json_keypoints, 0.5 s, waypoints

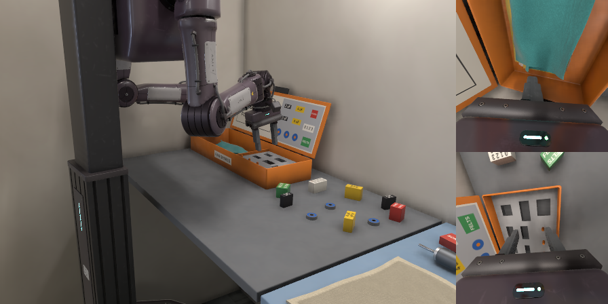R 419 -87 922, 18 -1 -98, -98 10 -18, 56. L 499 323 863, 36 21 -91, -93 17 -33, 0. Base. Camera -443 -1056 1278, 56 77 -29, 81 -59 1
{"right": {"points": [398.1, -85.9, 1040.1, 456.6, -90.9, 928.7, 382.3, -83.7, 915.2]}, "left": {"points": [455.3, 297.8, 972.3, 489.5, 324.5, 860.0, 508.1, 321.0, 866.6]}, "base": [0.0, 0.0, 0.000]}

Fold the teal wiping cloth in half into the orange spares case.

{"right": {"points": [327.8, -268.9, 1023.8, 368.9, -268.4, 904.9, 293.1, -268.8, 902.9]}, "left": {"points": [455.1, 297.8, 972.4, 487.8, 324.8, 859.5, 509.5, 320.8, 867.2]}, "base": [0.1, 0.0, 0.000]}
